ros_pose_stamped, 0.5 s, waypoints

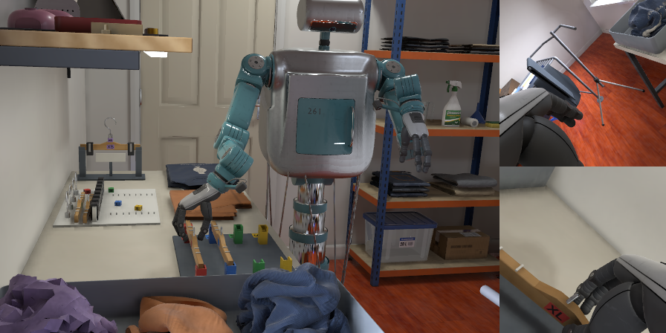R 558 -466 73, 3 -3 -100, 4 -100 3, 23, tips 15 28 124, 24 66 125, 7 66 125. L 545 118 266, 0 0 -100, -100 0 0, 96, tips 15 12 123, 21 -106 124, 4 -106 125. Base. Camera 1902 -547 548, -96 16 -21, 15 99 4
right_pose: {position: {x: 0.5581, y: -0.4664, z: 0.0734}, orientation: {x: 1.000, y: 0.020, z: 0.017, w: 0.016}}
right_gripper: {position: 0.0231}
right_thumb: {thumb_x: 0.0151, thumb_y: 0.0279, thumb_z: 0.1243}
right_index: {index_x: 0.0240, index_y: 0.0661, index_z: 0.1254}
right_middle: {middle_x: 0.0066, middle_y: 0.0658, middle_z: 0.1251}
left_pose: {position: {x: 0.5448, y: 0.1182, z: 0.2656}, orientation: {x: 0.707, y: -0.707, z: 0.000, w: 0.000}}
left_gripper: {position: 0.0960}
left_thumb: {thumb_x: 0.0151, thumb_y: 0.0120, thumb_z: 0.1231}
left_index: {index_x: 0.0212, index_y: -0.1056, index_z: 0.1242}
left_middle: {middle_x: 0.0041, middle_y: -0.1062, middle_z: 0.1253}
base: {forward: 0.0000, left: 0.0000, turn_left: 0.000}

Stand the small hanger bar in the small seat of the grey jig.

right_pose: {position: {x: 0.5570, y: -0.4658, z: 0.1300}, orientation: {x: 1.000, y: 0.020, z: 0.017, w: 0.016}}
right_gripper: {position: 0.0234}
right_thumb: {thumb_x: 0.0152, thumb_y: 0.0279, thumb_z: 0.1243}
right_index: {index_x: 0.0240, index_y: 0.0662, index_z: 0.1254}
right_middle: {middle_x: 0.0065, middle_y: 0.0656, middle_z: 0.1250}
left_pose: {position: {x: 0.5450, y: 0.1181, z: 0.2657}, orientation: {x: 0.707, y: -0.707, z: 0.000, w: 0.000}}
